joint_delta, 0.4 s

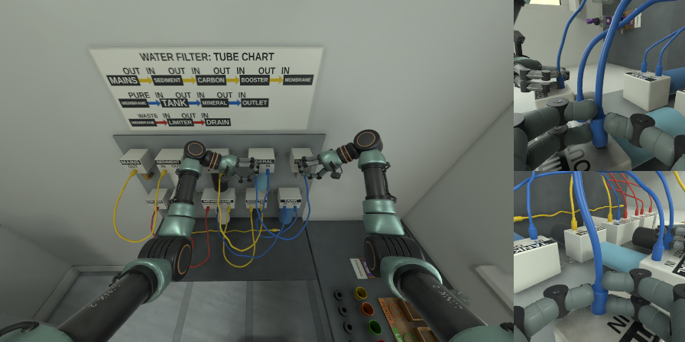R joints 44 15 76 63 -105 -73, 618 -174 426, 15 74 -66, -8 67 74, 6, tips 0 -12 130, 12 10 131, -12 11 132. L joints 43 -3 70 63 -98 -74, 609 1 427, 3 -90 -43, 10 43 -90, 6, tips 0 12 130, 12 -10 131, -12 -11 132. Torso joints 891. Base. Head 0 41. Camera 123 -1 862, 76 0 -65, 0 -100 0

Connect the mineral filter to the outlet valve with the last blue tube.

R512494473489504488495t500523482i500481487m500478486 L521503455501506483519t500509500i500490500m500492499 E500501
